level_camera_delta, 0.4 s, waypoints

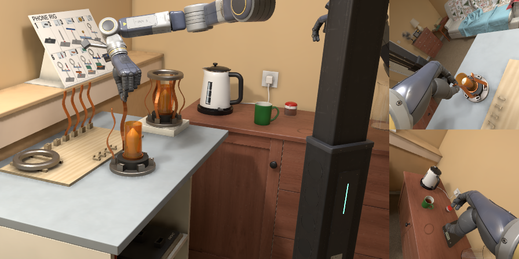R 520 255 1936, -9 98 18, -43 -20 88, 46, tips 15 16 124, 23 77 125, 6 77 125, -10 41 66, -21 39 59. L -212 407 1504, 4 100 -5, -57 7 82, 0, tips 15 -40 124, 16 -54 125, 6 -45 64, -10 -42 57, -22 -42 53. Base. Camera 637, 1 32 95, 100 -4 0

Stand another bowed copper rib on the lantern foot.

R500500500500500500501t500500500i500501500m500499500r500500500l500500500 L500503500501500499500t501493498i501508497m500500500r500500500l501501501 B500500500
